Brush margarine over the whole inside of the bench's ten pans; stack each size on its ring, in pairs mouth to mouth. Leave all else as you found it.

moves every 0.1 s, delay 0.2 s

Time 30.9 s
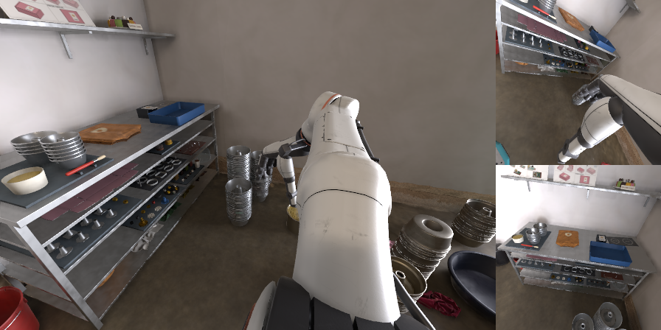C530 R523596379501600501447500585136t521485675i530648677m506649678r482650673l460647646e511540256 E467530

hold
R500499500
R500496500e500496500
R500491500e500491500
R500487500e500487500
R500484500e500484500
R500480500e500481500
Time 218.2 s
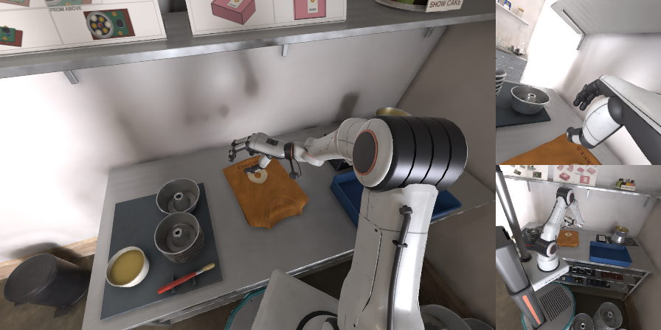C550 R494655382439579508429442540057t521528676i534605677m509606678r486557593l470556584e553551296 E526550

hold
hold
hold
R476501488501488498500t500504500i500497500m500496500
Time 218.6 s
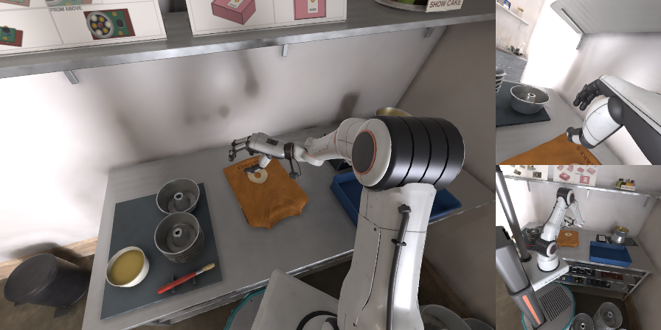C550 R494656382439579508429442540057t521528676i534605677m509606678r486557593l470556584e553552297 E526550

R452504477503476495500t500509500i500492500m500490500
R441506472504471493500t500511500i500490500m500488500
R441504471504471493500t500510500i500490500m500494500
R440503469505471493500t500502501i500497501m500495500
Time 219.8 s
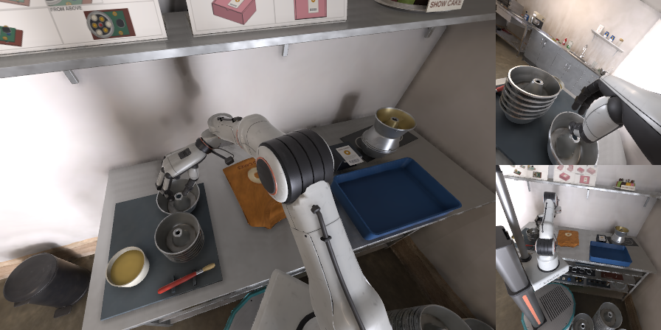C550 R435659347475594478420467450028t521542676i534592678m509591678r486557594l470556585e517564301 E526550

R465502439505478494500t500503499i500498500m500498500r500500498l501501498
R474505436504477493500t500498501i500500501m500501501r500500501l500500501
R482508434503475491500t499496501m500503501
R494511435502474489500
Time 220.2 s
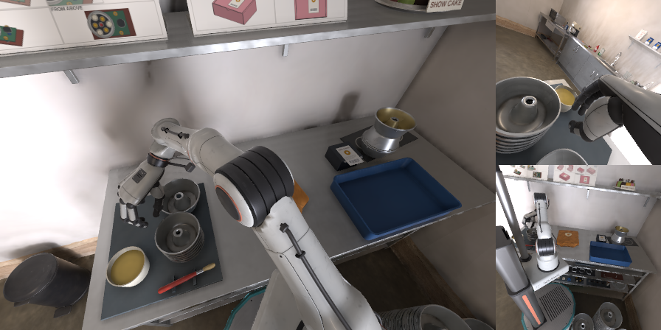C550 R416660324493598481439480423022t522546676i534590677m509588677r486558592l470556583e502567293 E526550

R506515438502474488500t500498500
R519517444501474487500
R528519452499475485500
R536518463498475484500
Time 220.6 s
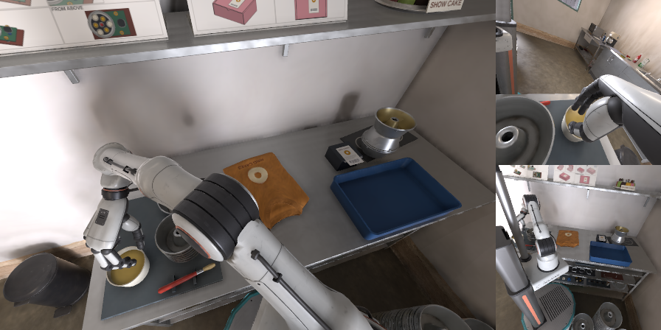C550 R414665296515598487471492405028t521542677i534591678m509591678r486558594l470556585e489570282 E526550

R542517471498476483500
R545515480498476482500
R545513487498477482500
R541510493498479483500
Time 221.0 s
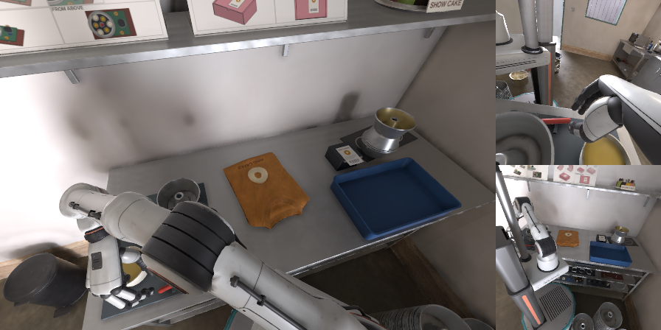C550 R429672280540592498507495400028t521542677i534591678m509591678r486558594l470556585e481574273 E526550

R535507497498482485500
R527504501498486488500
R519502502498491492500
R511501501499496496500
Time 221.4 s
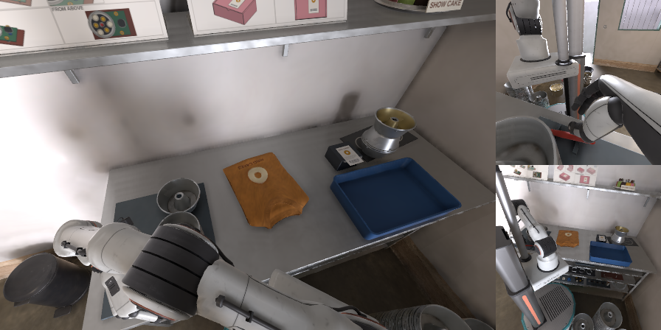C550 R446676276559580512537487408028t521542677i534591678m509591678r486558594l470556585e475578267 E526550

R505501501500499498500
hold
hold
R502499500
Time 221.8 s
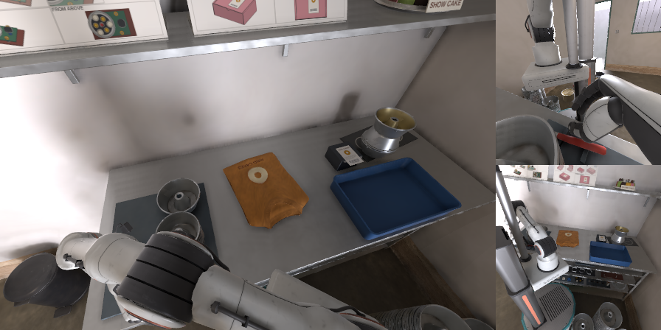C550 R451677277563576517544483412028t521542677i534591678m509591678r486558594l470556585e474580265 E526550

hold
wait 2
R502499500
R503499500
hold
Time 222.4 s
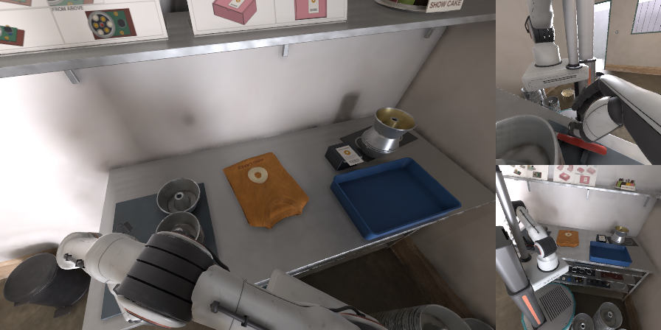C550 R451677277563575517544483412028t521542677i534591678m509591678r486558594l470556585e474580266 E526550

hold
hold
R498504507500498500500
R495510513500497500500
R493514515500497500500
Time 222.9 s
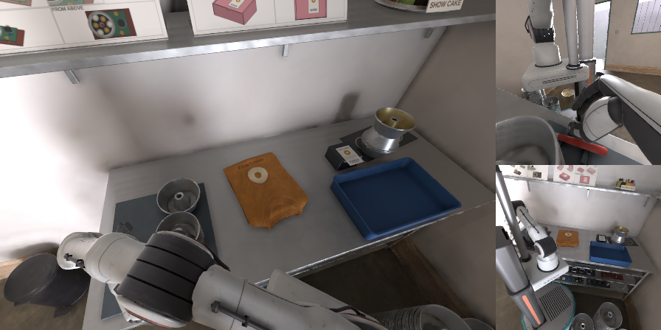C550 R452677277563576517544483412028t521542677i534591678m509591678r486558594l470556585e474580266 E526550

R494514514500497500500
R496514511
R498514507500498501500
R500513504
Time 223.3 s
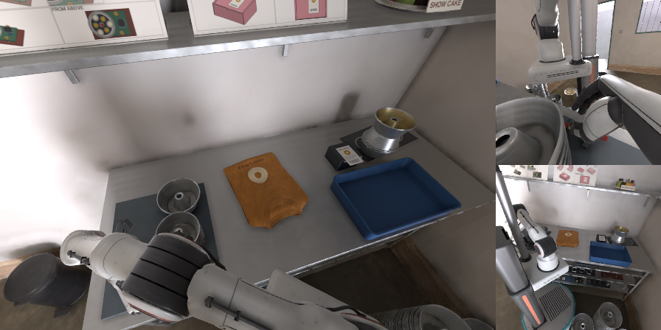C550 R449681282563575519547483413028t521542677i534591678m509591678r486558594l470556585e471587268 E526550

R500512502
R500507501
hold
hold
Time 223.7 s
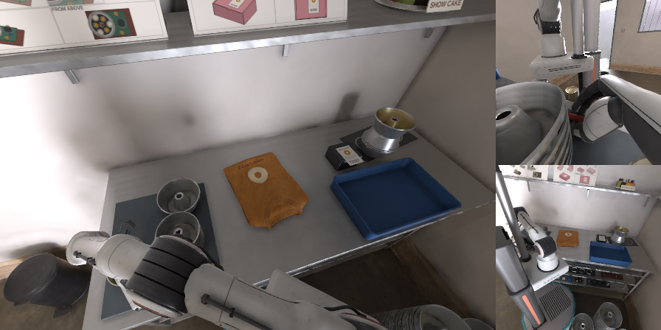C550 R447688285563575520548483414027t522542676i534591678m509591678r486558594l470556585e470593269 E526550

Rt498498501r500499500
Rt498499501i500497500m500498500
Rt498503501i500494500m500495500
Rt498504500i500493500m500494500
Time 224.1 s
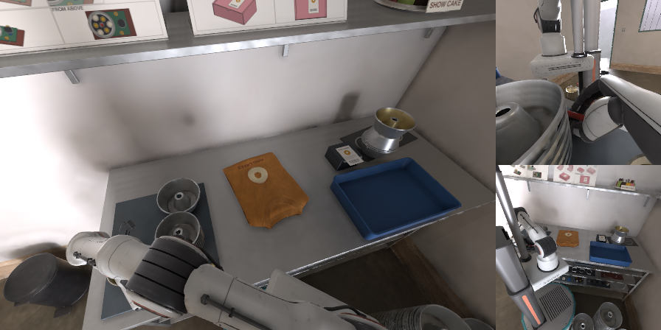C550 R447688285562576520549483414026t523543676i534591678m509592678r486557594l470556585e470593269 E526550

Rt498505499i500493499m500493499
Rt498506499i500493499m499493499
Ri500494500m499493499
Rt499499500i499500500m499493499
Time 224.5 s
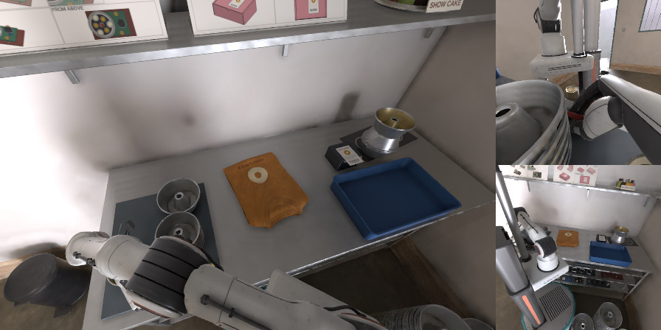C550 R447688285562576520549483414018t522547677i534583678m510589679r486557594l470556585e470593269 E526550

Ri500501500m499492499
Ri500501499
R502502502m499492499
Rm499491498
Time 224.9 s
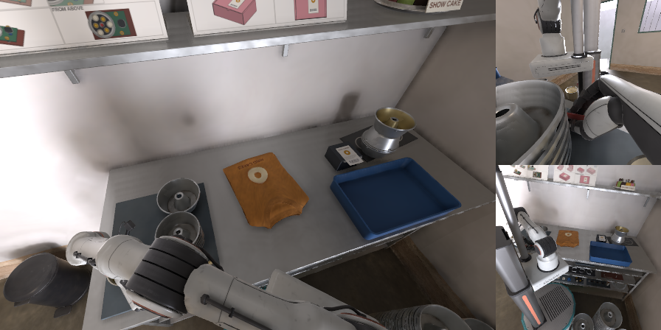C550 R447688285562576520549482414016t522547677i534581679m510588679r486557594l470556585e470593269 E526550

hold
Rm500490498
hold
Rm499490498
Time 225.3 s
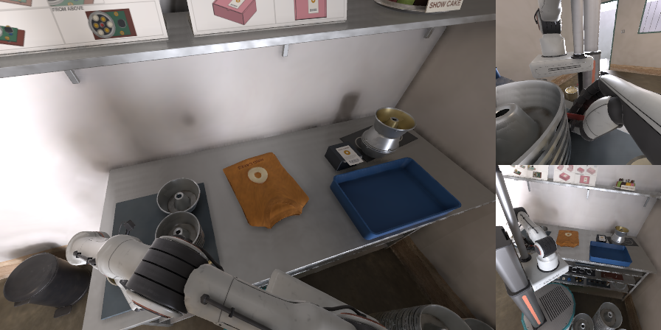C550 R447688285562576519549482414017t521546677i534582678m509587680r486557594l470556585e470593269 E526550

Rm499489497
hold
Rm499489497
Rt500503500i500499500m498493497
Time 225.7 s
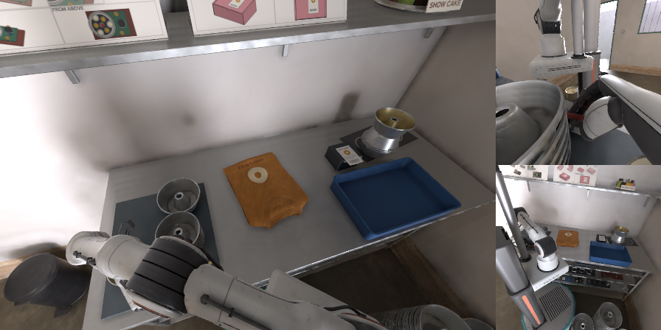C550 R447688285562576519548482414016t521546677i534582678m510585681r486557594l470556585e470593269 E526550

Rt501513496i499494498m498488494r500501497l500500498
Rt502523492i498490496m498483492r500500496l501500496
Rt503525491i497487495m498480491r500500496l501501496
Rt503522492r500500496l501501496
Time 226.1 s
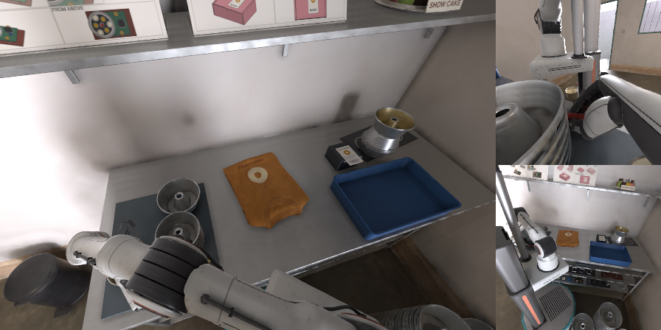C550 R447688285562576519549482415010t521551675i534581678m510584679r486557592l470556583e469593269 E526550

R501492502i497486495r500500496l501501496
R501480502r500500496
R494472495499503505500t503521493i498488496m498486494r500501496l500501497
R486471488497507511500t502517495i498491497m499490496r499501496l500501497
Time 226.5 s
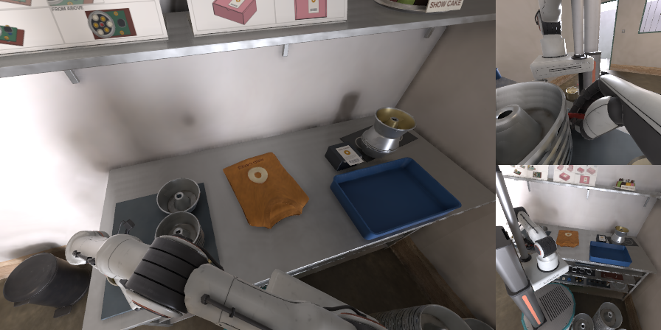C550 R447686285562576520549482414007t521551675i533580677m510580678r486557587l470557578e470592269 E526550

R476474485495510516500t502520493i498489496m499489495r499501496l500501497
R469478484494511520500t502523492i498488496m499488495r499501497l500501497
R464480489494511523500t502524491i498487495m499487494r500502498
R462478495495510525500r500502498l500501498
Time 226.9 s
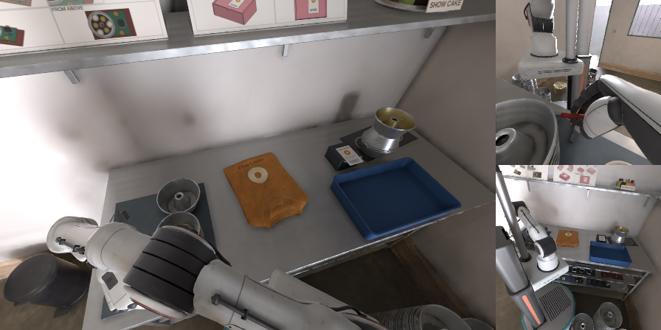C550 R438675280549587510542486410008t522551676i533580678m509579679r486558582l470558574e474581268 E526550

R462471503498509525500
R463462510501508525500m498488494r499502499
R464459515503507525500
R465460517504507525500
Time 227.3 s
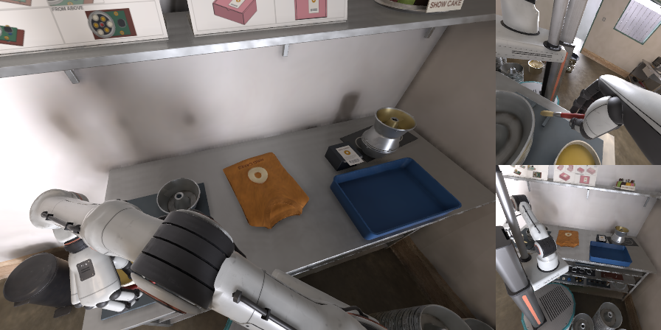C550 R420665278516599501532496405007t522551676i534580677m510579679r486560580l469559572e482570269 E526550

R468471516504506523500
R470484514503504520500
R475494512503503516500
R482499509502503511500
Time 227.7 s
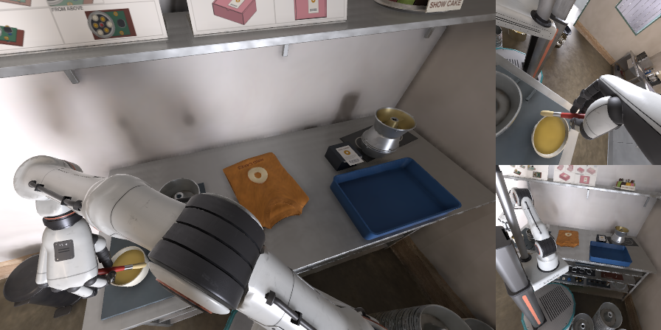C550 R403651285483598506522510403007t522551676i534580678m508579679r485561580l469559572e491559268 E526550

R491501505501502507500
R498501502501500503500
R501500500t501522492m500489494r500501499
Rt500515495i498491496m500492496
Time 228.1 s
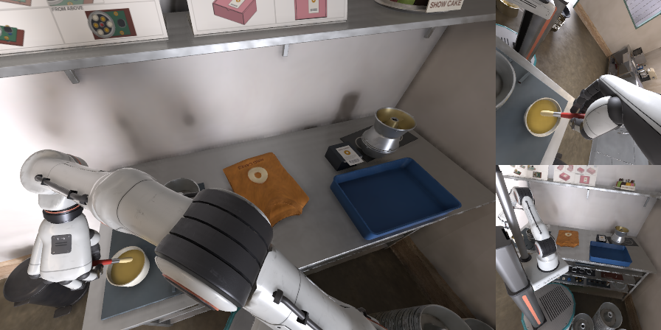C550 R395650288470595509517515403007t522551676i534580678m508579679r485561580l469559572e493557268 E526550

hold
Rt500516495
R501500500m499493497
R504511502
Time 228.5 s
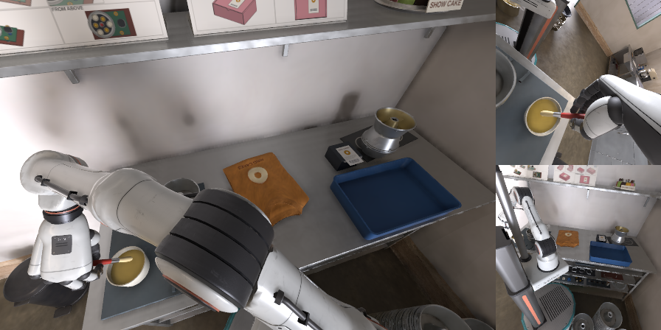C550 R395650289470595510518516403007t521551676i534580677m509579679r486561579l469559572e493557268 E526550

R507524504501499501500
R505526503i498492497
R499518499t502519494i497490497m500491496
R492509494t502522492i497489496m500490495
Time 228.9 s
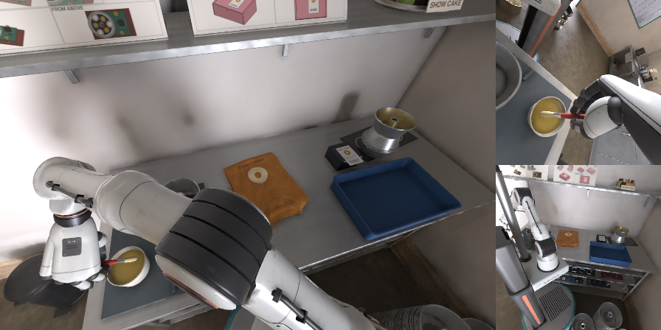C550 R396656289469595510518516403007t520550676i534579677m508579679r486561579l469559572e493557269 E526550

R486503489t502516495i498491497m500492496
R483500486
R483499486t502517494m499491495
R484499487t503520493i498489496m499489495
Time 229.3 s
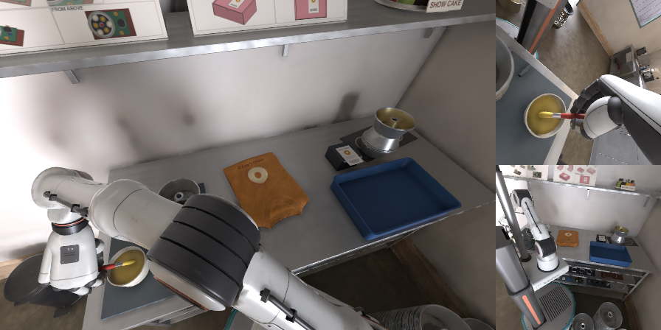C550 R392661286469595510519517403007t520551676i533579677m509580679r486561579l469559572e490560269 E526550

R486499489t503523492i497488496m499488494
R493491494t503524491i497487495m499487493
R501480500t503522492i497488495m499488494
R508472505498501503500t503519493i498489496m500490495
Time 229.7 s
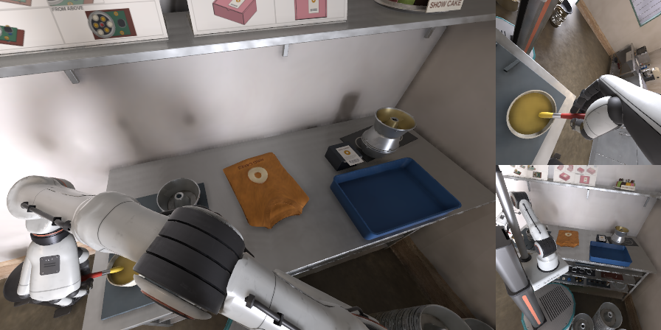C550 R385661282470595511519517403007t520551675i533579677m509580679r486561579l469559572e485564267 E526550

R514471508497502503500t503516495i498491497m500492496
R524472513495504505500
R534471518494506507500t502517494i498490496m499491496
R541470521493507508500t502520493i498489495m499490495
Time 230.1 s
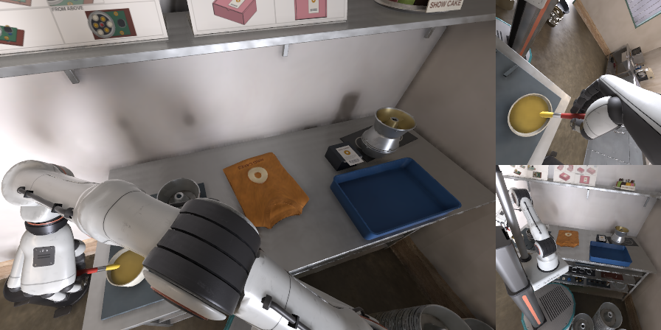C550 R388649283466594509516515402008t520551675i533580677m509580679r486561579l469559572e490559267 E526550

R543469520493508509500t503523492i498487495m499489495
R544470518493509510500t503524491m499488494
R546470516494510512500
R545475515495510512500m499489495
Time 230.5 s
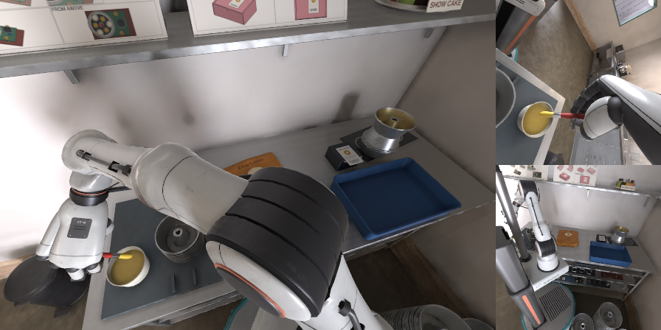C550 R405636291454589505503507400007t520551675i534579677m509579679r486561579l469559572e508546266 E526550

R545480514495511512500
R544487512496512512500
R544492511497512512500
R542497509497512510500
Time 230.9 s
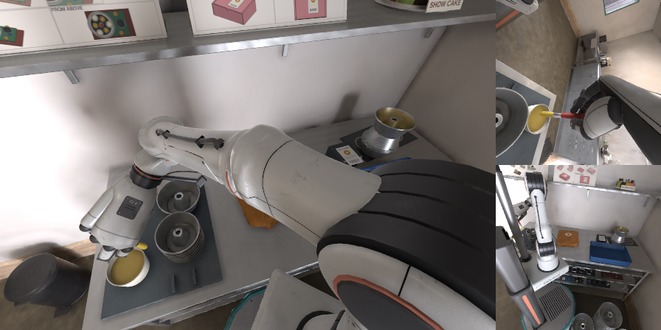C550 R423625298438578507486498401007t520551675i534579677m508579679r486561579l469559572e529535259 E526550

R537500508498511508500
R528502505499508506500
R521502503499506504500
R511501502500503502500
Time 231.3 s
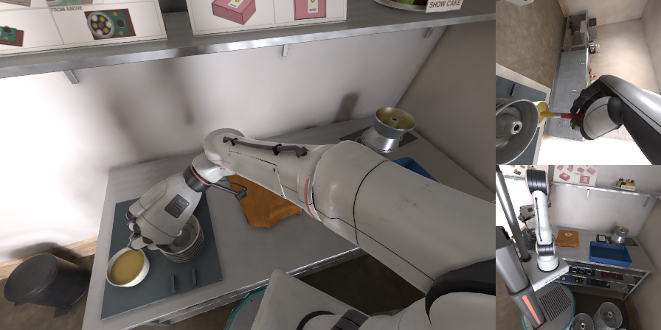C550 R439624302428568516470491405007t520551675i534579677m508579679r486561579l469559572e542532250 E526550

R504500500500501500500
Rt503522492
R501499499t502515495i497490496m500493497
hold
